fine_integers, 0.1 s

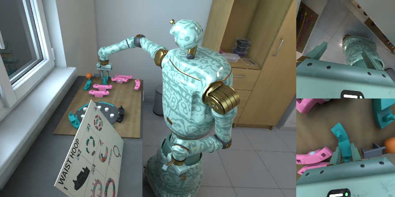R 352 -669 828, 0 1 -100, 87 -49 0, 30. L 254 237 692, 0 0 -100, 0 -100 0, 110. Base. Camera 697 665 1533, -42 -73 -54, -89 45 8
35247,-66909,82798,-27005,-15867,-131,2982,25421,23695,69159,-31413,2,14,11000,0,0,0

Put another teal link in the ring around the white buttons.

35261,-66916,84956,-27012,-15871,-139,26,25423,23713,69158,-31416,2,6,11000,7,7,0
